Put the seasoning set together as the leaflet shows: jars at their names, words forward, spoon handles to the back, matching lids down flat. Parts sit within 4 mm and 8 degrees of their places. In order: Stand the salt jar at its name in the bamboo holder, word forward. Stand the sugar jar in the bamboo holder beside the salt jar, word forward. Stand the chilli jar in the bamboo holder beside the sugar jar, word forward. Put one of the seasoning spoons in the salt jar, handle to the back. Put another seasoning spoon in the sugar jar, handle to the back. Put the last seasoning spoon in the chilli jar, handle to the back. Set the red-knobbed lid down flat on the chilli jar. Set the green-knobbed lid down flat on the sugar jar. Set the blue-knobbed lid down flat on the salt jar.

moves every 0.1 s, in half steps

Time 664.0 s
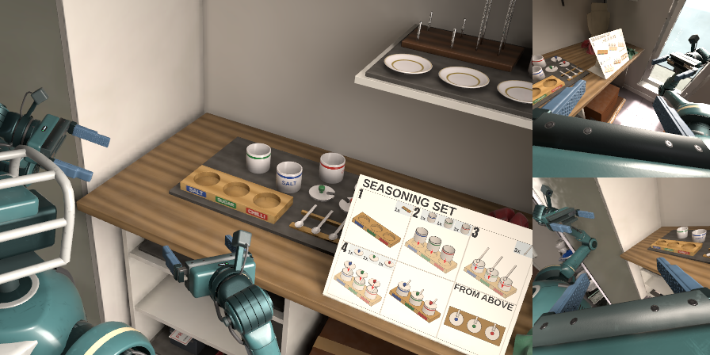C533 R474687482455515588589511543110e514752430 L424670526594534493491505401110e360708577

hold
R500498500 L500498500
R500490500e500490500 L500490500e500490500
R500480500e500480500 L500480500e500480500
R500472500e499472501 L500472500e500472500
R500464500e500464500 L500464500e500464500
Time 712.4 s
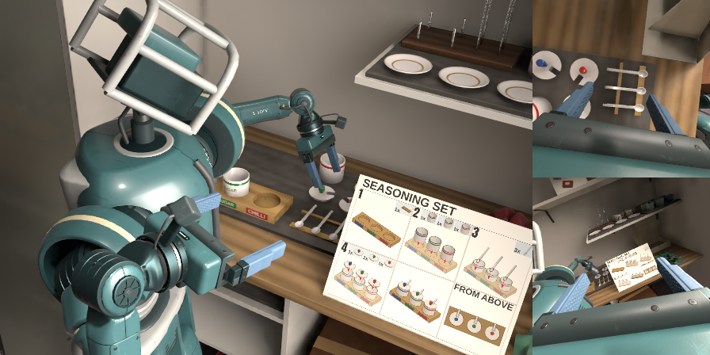C533 R498627421568515572571511431110e462692365 L548733610535590475443499418087e456696611

L507502517498474499500
L514504533499454497500
L518508546497436496500
L520510554497422496500
L520510559500416496500
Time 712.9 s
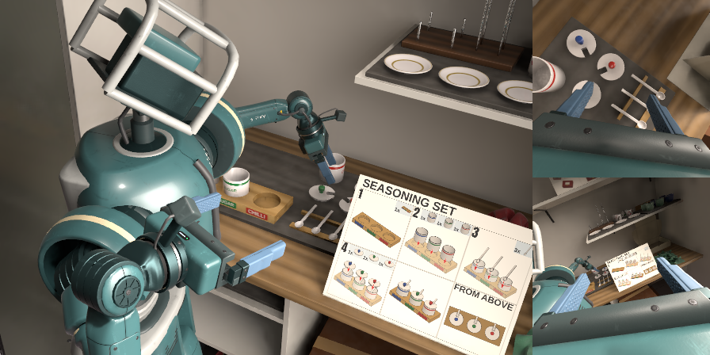C533 R498627421568515572571511431110e462692365 L552735622545589497496499400087e455699609

L518510562500412496500
L517508564500412496500
L516508563502412496500
L514510562502412496500
L512510561502412496500
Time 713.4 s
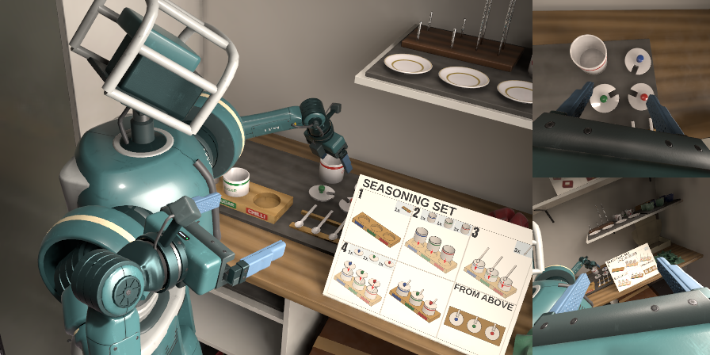C533 R498627421568515572571511431110e462692365 L556738639534587535572500430087e463703609

L508510561504410497500
L507510558504410497500e574470520
L509512555503414499500e577430535
L506510551502418501500e582426529
L503506545503426499500e582442513
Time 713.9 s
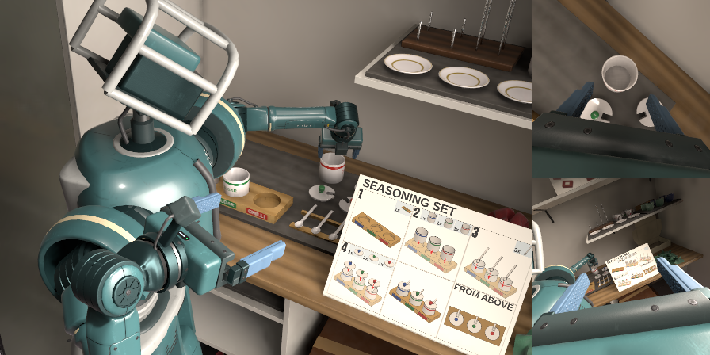C533 R498627421568515572571511431110e462692365 L558741654497585553600501504087e484692614

L501502532503446499500e563456505
L500502521502466501500e541472500
L500502509500484500500
hold
hold
hold
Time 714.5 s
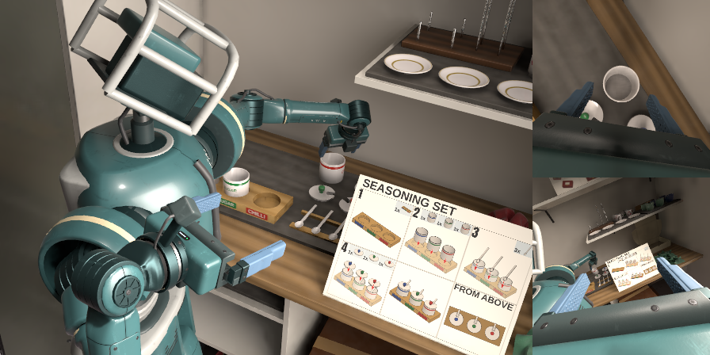C533 R498627421568515572571511431110e462692365 L558742658485584552596501526087e494686614

hold
hold
L500510504
L500520509
L499534515502500501500
L497544521
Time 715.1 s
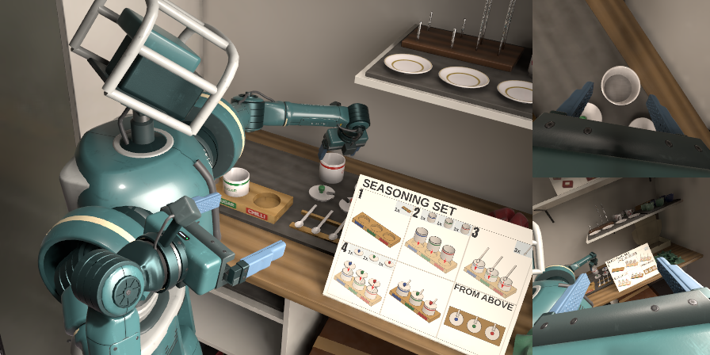C533 R498627421568515572571511431110e462692365 L558746660485584553597501526087e495688613

L497544521
L497540519
L497534514
L498530512
L497520510
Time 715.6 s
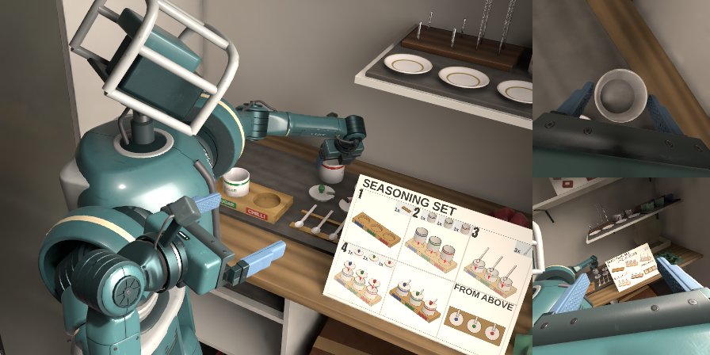C533 R498627421568515572571511431110e462692365 L557756665485584553597501526087e497692611

L497514505
L498508504
hold
hold
hold
L500498500500500500477
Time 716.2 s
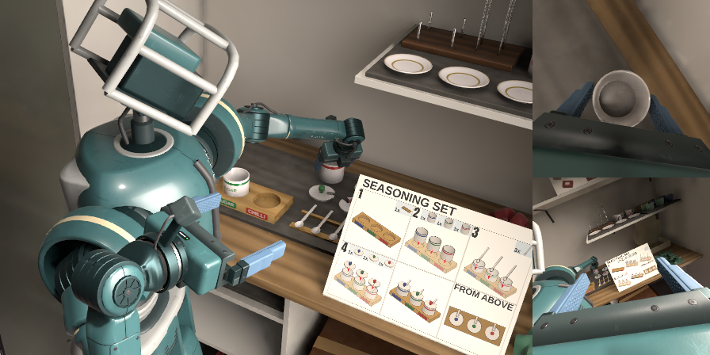C533 R498627421568515572571511431110e462692365 L557759665485584553597501526087e498693610

hold
hold
hold
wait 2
L500496500
L500488500
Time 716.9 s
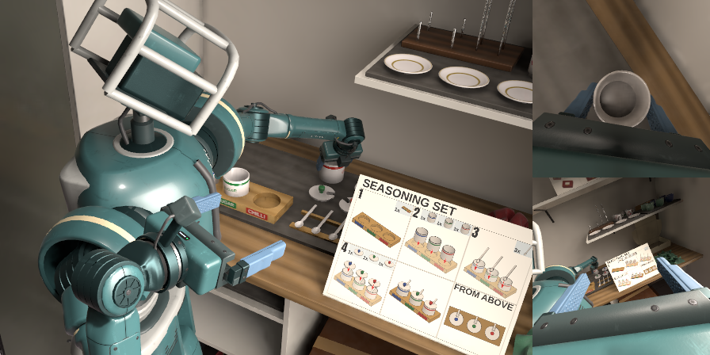C533 R498627421568515572571511431110e462692365 L557758665485584553597501526074e498693610

L496472498500504500500
L490458493500512500500
L486458483500520500500
L482472474500528500500e439486519
L478484474500532500500e432510508
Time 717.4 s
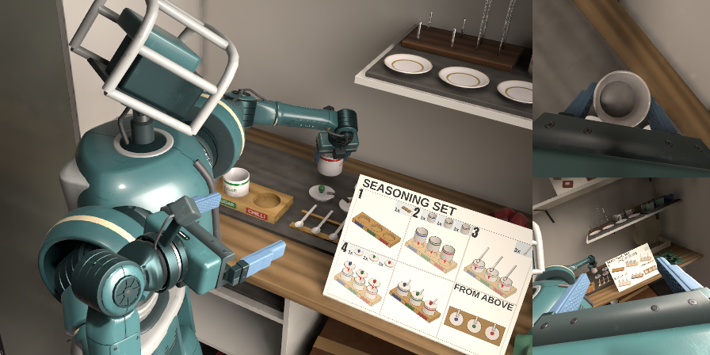C533 R498627421568515572571511431110e462692365 L554749662493584554599501511074e487687616

L471488478500532500500
L463492468500546500500
L445498450500566500500
L432498440502580501500e351530469
L430496437503584499500e353544443
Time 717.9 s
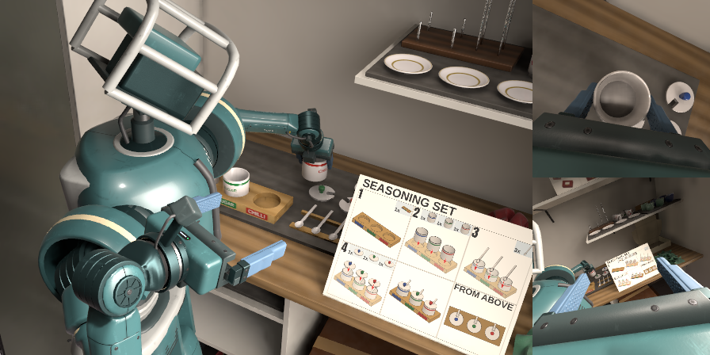C533 R498627421568515572571511431110e462692365 L541747651521584550591501459074e456693613

L433498434501584498500e368548424
L433502434500582500500e389538419
L432504433500582500500e403506431
L430504428500584500500e409462453
L431504430500580500500e427454463
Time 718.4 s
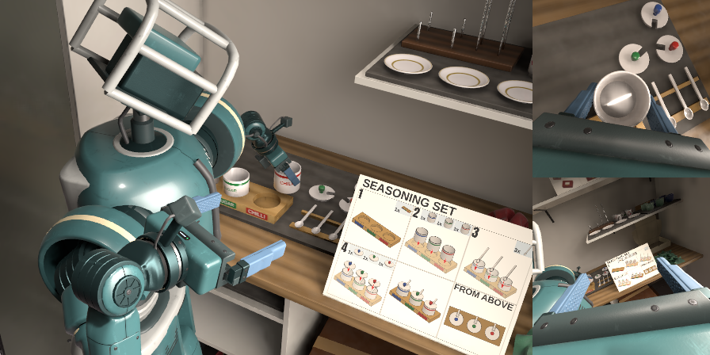C533 R498627421568515572571511431110e462692365 L522747633550584520534502406074e425696594

L437506441500570500500e450488457
L452508454498556499500e474522456
L472512469498536499500e492534464
L487510482498518499500e503526479
Le504514493
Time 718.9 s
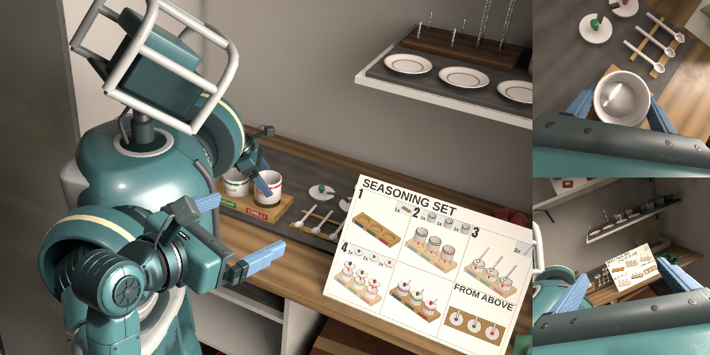C533 R498627421568515572571511431110e462692365 L510749622554584496490501400074e418698584

L499502497497502501500
hold
L500500500500500500500
L500502500
L499504502498500499500e506514494
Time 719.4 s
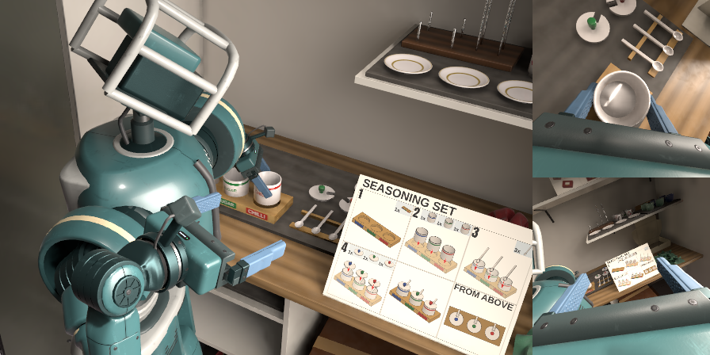C533 R498627421568515572571511431110e462692365 L510749622553584495489501401074e418699585

L498506504e511520492
L499508502497500501500e509520491
L500510500e509520491
L500510500e508522489
L500510500e508522489
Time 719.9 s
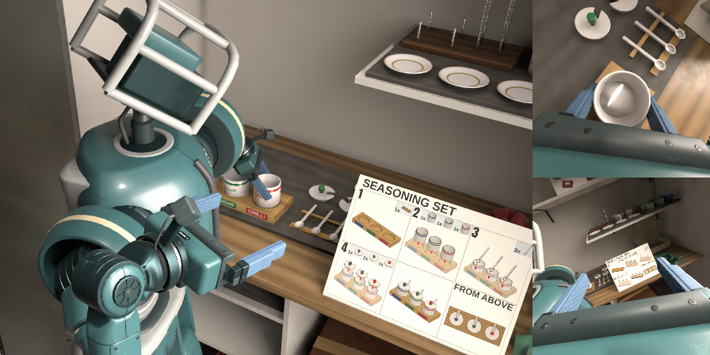C533 R498627421568515572571511431110e462692365 L510752622553584493490499401074e421704582

L500510500e508520489
L500510500e508520489
L499510502e509520487
L499508502e511518488
L502508501e510518490
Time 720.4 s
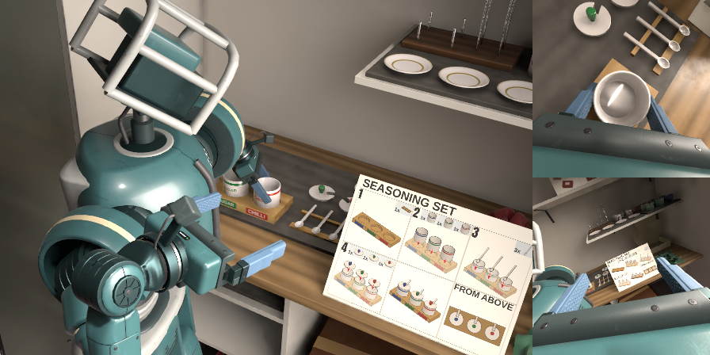C533 R498627421568515572571511431110e462692365 L510755622553584493489499401074e423710579

Le507514492
L500500500
hold
hold
hold
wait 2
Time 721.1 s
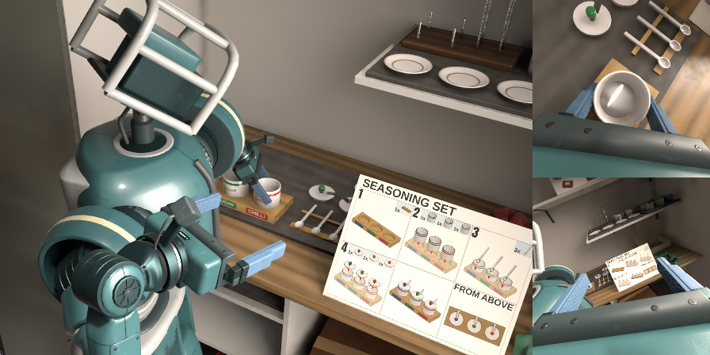C533 R498627421568515572571511431110e462692365 L510755622553584493489499401074e424712578

L500500500500500500513
hold
hold
hold
hold
L496492500
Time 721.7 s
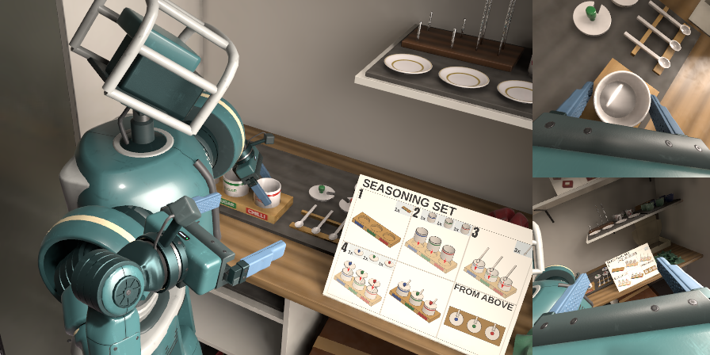C533 R498627421568515572571511431110e462692365 L510755622553584493489499401087e424712578

L491478500
L483460502e496500491
L473446504e494498490
L476448503e494498494
L483462502e501508494
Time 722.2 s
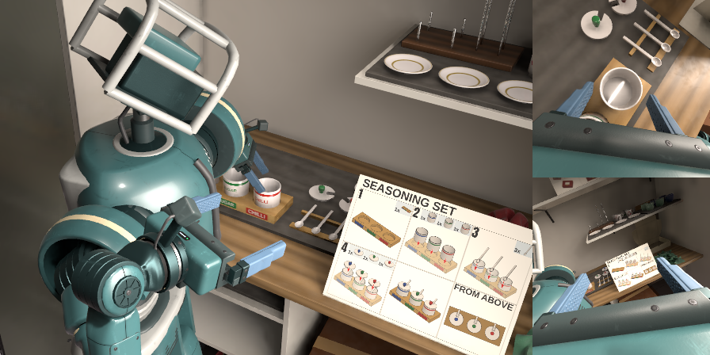C533 R498627421568515572571511431110e462692365 L505744623553584493490499401087e422710576

L492480502e508512493
L497494501
L500500500
hold
L500500500500500500460
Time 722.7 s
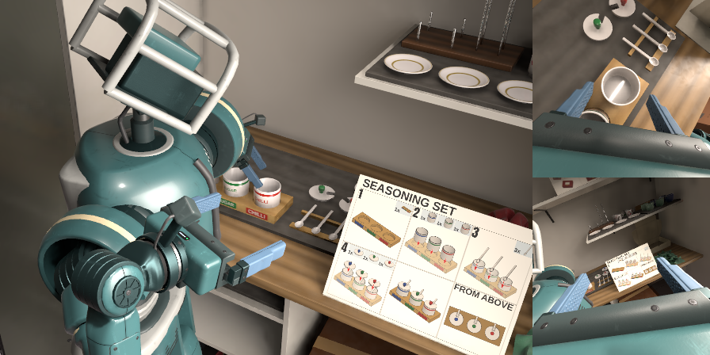C533 R498627421568515572571511431110e462692365 L504741623553584493490499401087e423712575

L511502497501494503460
L525504496502484505460
L553510490499466511460
L577514485498446517460e555532525
L596512479496434520465e586542538
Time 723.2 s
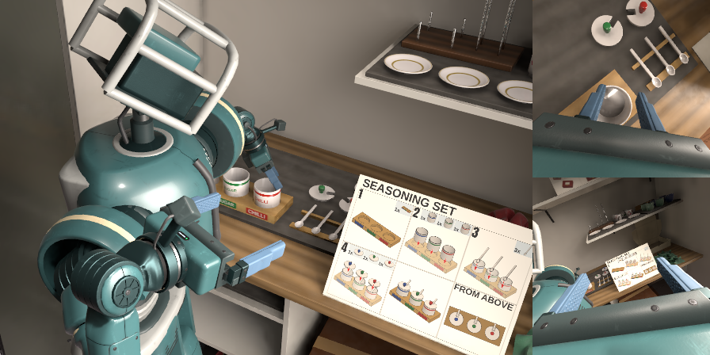C533 R498627421568515572571511431110e462692365 L517744620544590508521499402045e430716578

L606508476493426521500e618540551
L606510476490424522500e627518564
L599516477487428520500e623490576
L585522478487436516500e607474567
L572528480489444512500e592474548
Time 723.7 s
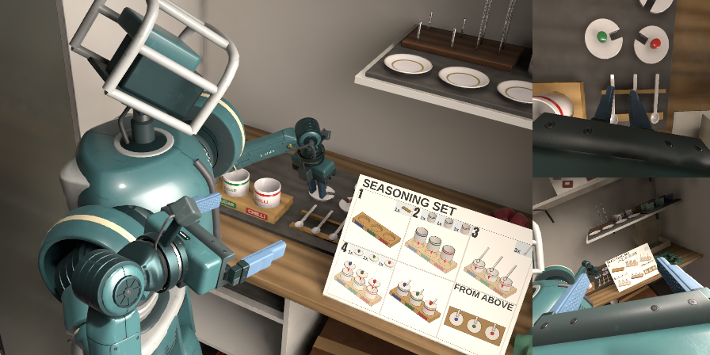C533 R498627421568515572571511431110e462692365 L544749614516597520577501436024e462718596

L554524484489458508500e569476533
L535516490494474503500e541478525
L517510493496486500500e519484515
L506504497
hold
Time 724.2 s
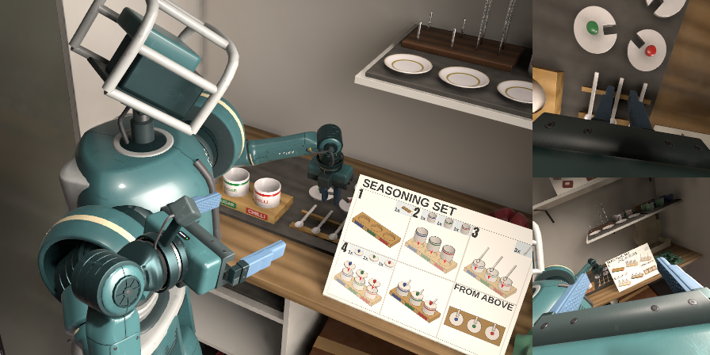C533 R498627421568515572571511431110e462692365 L551752612510598518587500451024e473713601

hold
L502510501
L503524504499502502500e498492508
L504536505e500484513
L504542505e499492506
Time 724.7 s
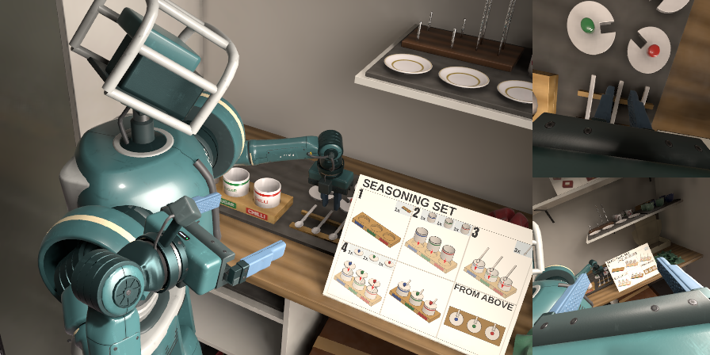C533 R498627421568515572571511431110e462692365 L552758612509598518586501450024e473712603

L503542504
L503536504
L503524504
L502516501
L500508500
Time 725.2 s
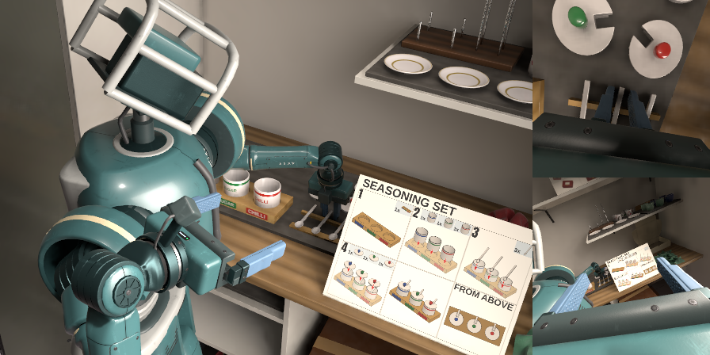C533 R498627421568515572571511431110e462692365 L552766613509598518586501450024e473713602

hold
hold
L500500500500500500476
hold
hold
hold
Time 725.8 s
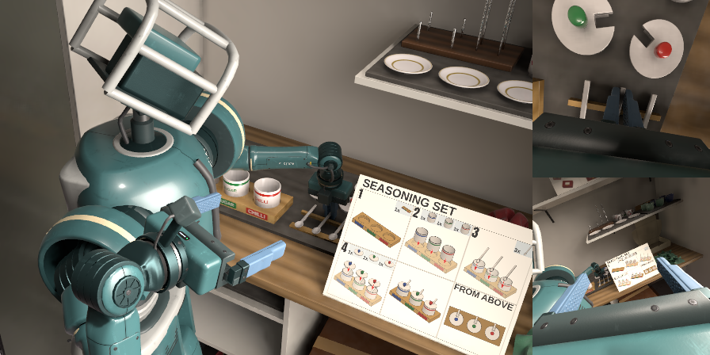C533 R498627421568515572571511431110e462692365 L552766613509598518586501450008e473713602

hold
hold
L500498500
L499492502
L495482504
L484462509505500498500
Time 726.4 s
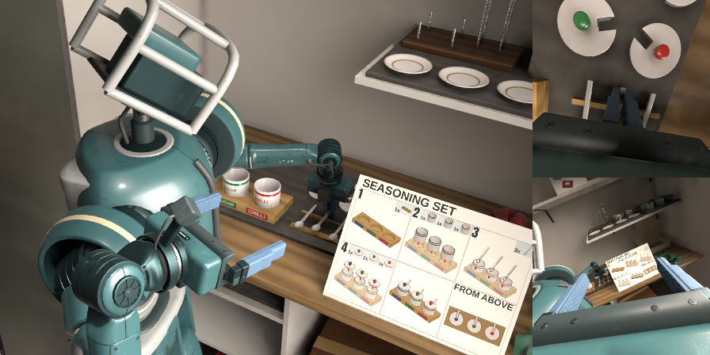C533 R498627421568515572571511431110e462692365 L551763614510598518586501450007e472713602

L468442517509500496500
L449426527510500494500
L435416535513500493500
L427416542516500491500
L422426547519498490500
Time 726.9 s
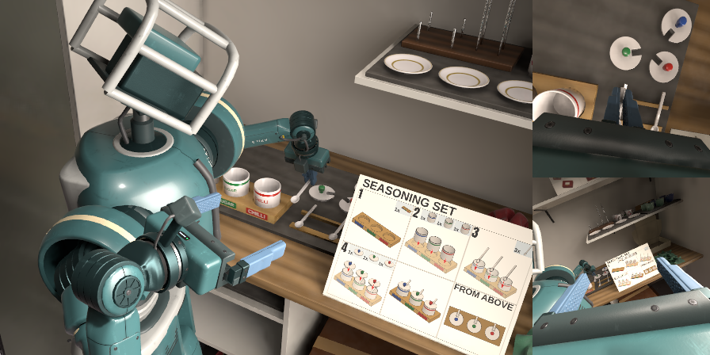C533 R498627421568515572571511431110e462692365 L535741623517594531586500450007e456708604

L413444551519498490500
L404462555522500489500
L397478560526500487500
L395484563526498487500e399510409
L394486565526498487500e423530390
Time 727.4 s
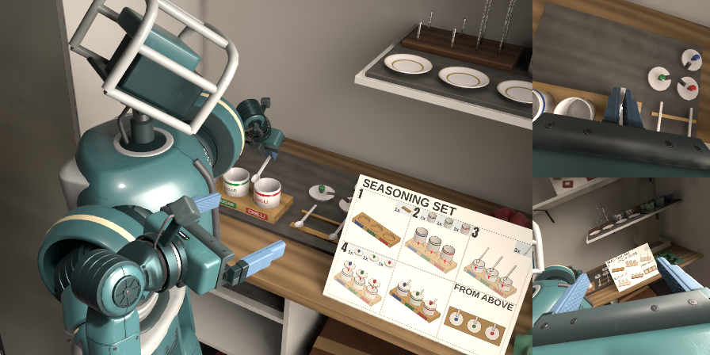C533 R498627421568515572571511431110e462692365 L508732639528582550587501450007e428707588

L395488563526500485500e442532384
L393488563526500485500e454522393
L391488562526498487500e468514408
L400488557523498487500e477506429
L414486549520498488500e493510446
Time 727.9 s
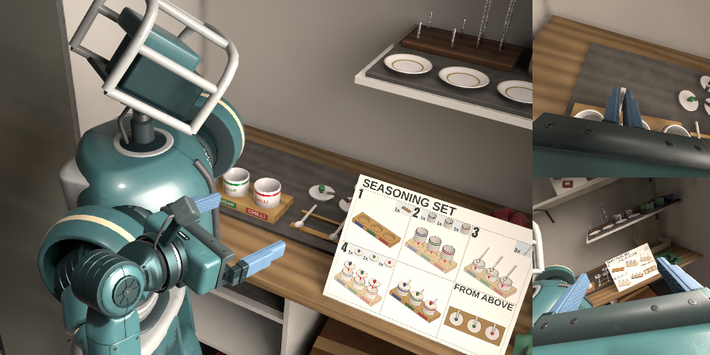C533 R498627421568515572571511431110e462692365 L479729655537564567587501451007e416712561

L438488535515500492500e499510468
L463492521509500496500
L484496509
hold
hold
hold
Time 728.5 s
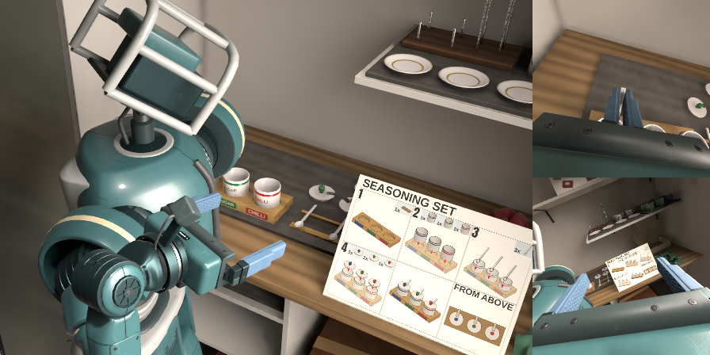C533 R498627421568515572571511431110e462692365 L472727659539559570587501451007e416713557

hold
hold
L503500499
hold
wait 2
L500510500
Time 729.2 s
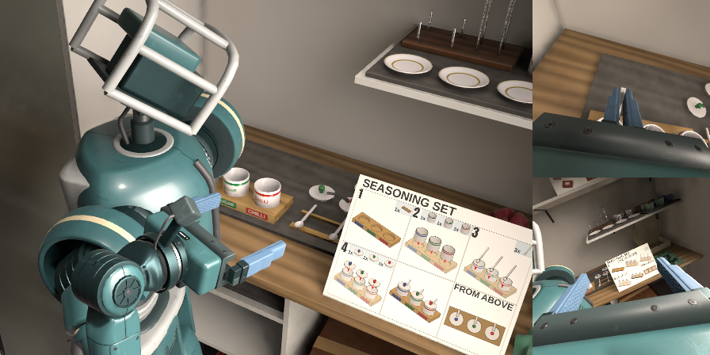C533 R498627421568515572571511431110e462692365 L472727659539559570587501451007e416713557

L499520502
L499534502
L498546504
L498550504
L499548502500498500500
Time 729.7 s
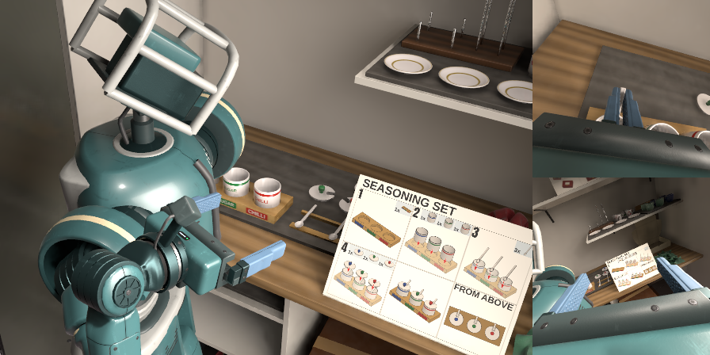C533 R498627421568515572571511431110e462692365 L472738660539559570587501451007e418716555

L499540502
L498532499e498496495
L497524496e488486498
L497514494e486488497
L497510494e488490498
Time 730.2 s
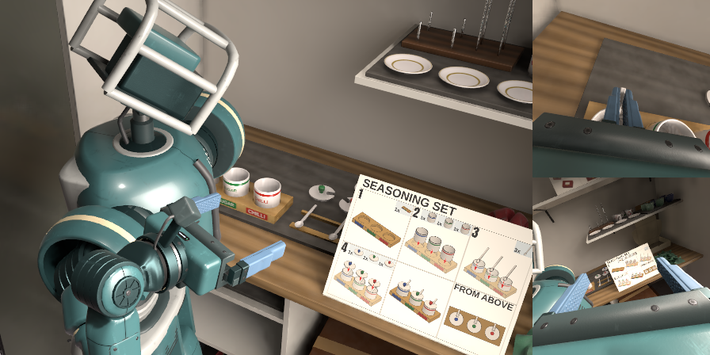C533 R498627420568515572571511431110e462692365 L471745659538559571587502451007e418715553

L499508497e490490501
L500506500e495492502
L500506500
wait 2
L500500500500500500500
hold
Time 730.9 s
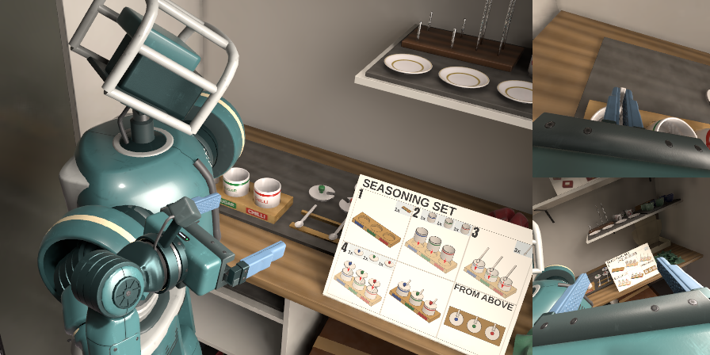C533 R498627420568515572571511431110e462692365 L471745658539559571587502451007e416714553

hold
hold
L502500501500500500517
hold
hold
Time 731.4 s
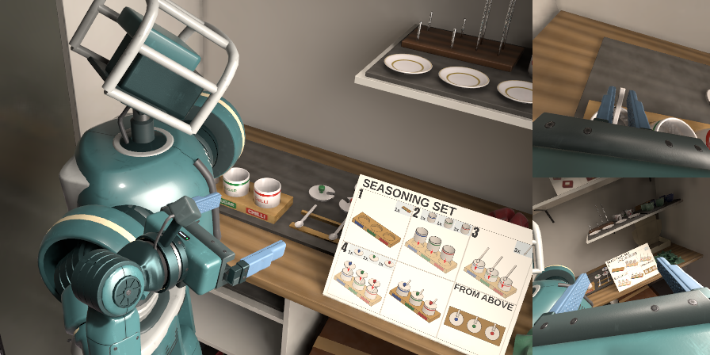C533 R498627421568515572571511431110e462692365 L471745658538559571587502451024e416714553

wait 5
L497500501
hold
hold
hold
L498494495e491490500
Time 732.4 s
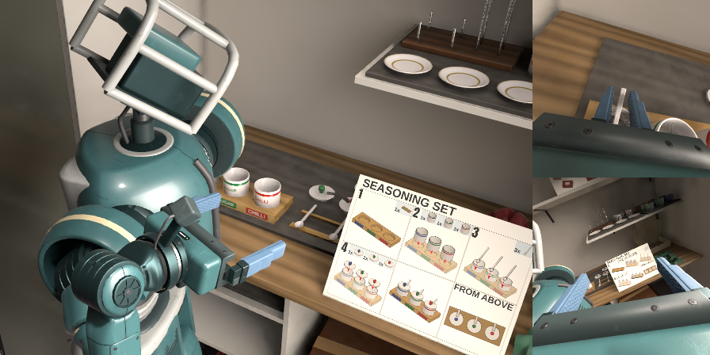C533 R498627421568515572571511431110e462692365 L471745659539559571587502451024e416714553

L500488488e486484497
L510480478494500503500
L530478466487500507500
L562484457481502510500
L589496450474502515500
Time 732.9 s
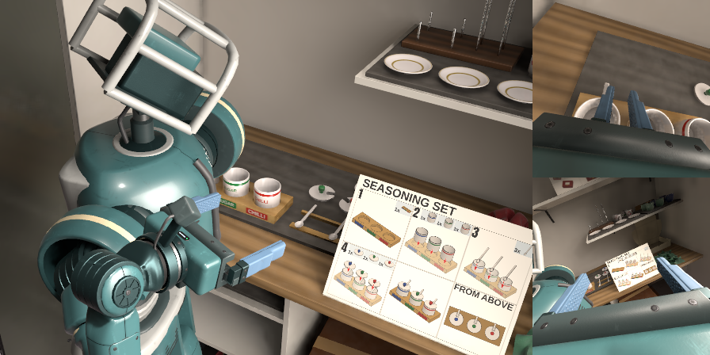C533 R498627420568515572571511431110e462692365 L478741651536567565587501451024e415713555

L602502446470500518500
L610504444467500519500
L613504443466500520500e568504614
L611506442466500520500e582498613
L604512443467500519500e591496600
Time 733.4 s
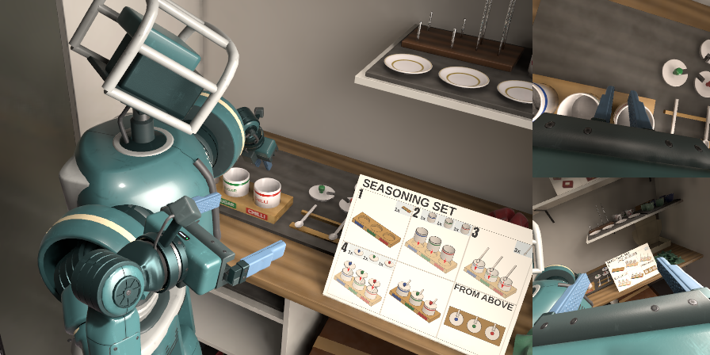C533 R498627421568515572571511431110e462692366 L508742636522588542587502451024e433716581

L600516445468500517500e590480594
L593524450471502516500e584466589
L586534456474502515500e581464574
L577538460475500512500e578472554
L567534464479500509500e574486531
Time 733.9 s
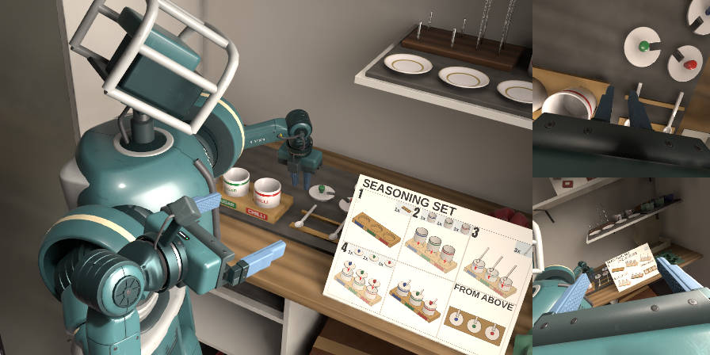C533 R498627421568515572571511431110e462692365 L533750623508598517587502451024e457709603

L548524474485500508500
L529514484491500504500
L514506492
L505500498498500499500
L500500500
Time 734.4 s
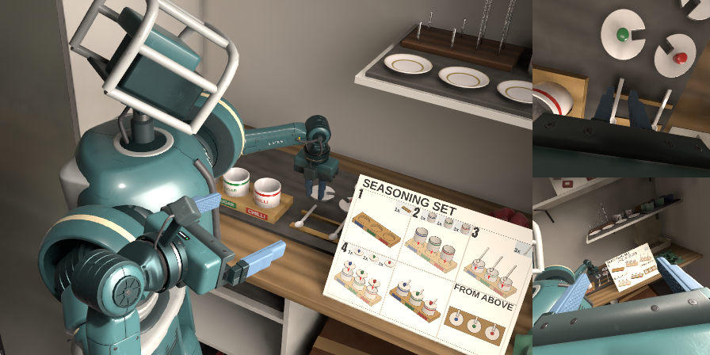C533 R498627421568515572571511431110e462692365 L541754619504600509587502451024e466709605

hold
hold
hold
L502510501
L502522501
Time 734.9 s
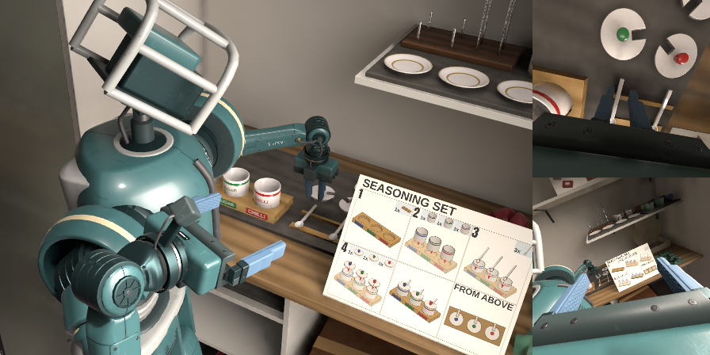C533 R498627421568515572571511431110e462692365 L541755619504600509587501451024e466709605

L502532501
L502538501503502499500
L502538501
L502532501500500500500
L502524501
